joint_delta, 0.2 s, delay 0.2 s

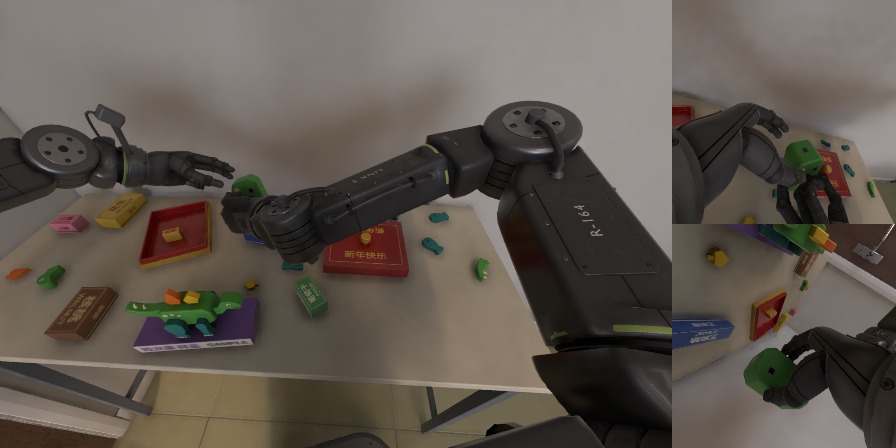R joints 104 22 -105 121 24 -60 3, 525 60 193, 96 -10 -28, 2 97 -25, 43, tips 13 10 105, 20 65 105, 5 66 105, -8 30 82, -16 32 73. L joints 113 54 -113 98 139 -32 46, 560 105 241, -21 -88 -42, -95 9 28, 55, tips 12 -5 105, 20 -72 105, 5 -72 105, -9 -35 55, -19 -34 49. Torso joints 675. Base. Camera 134 -16 498, 70 -15 -70, -21 -98 0

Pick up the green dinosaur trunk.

R519532513520570476516485t503542485i498476494m499477492r500500500l500500500 L556579468521418462434499t501498500r500501500l501501500 B500500500
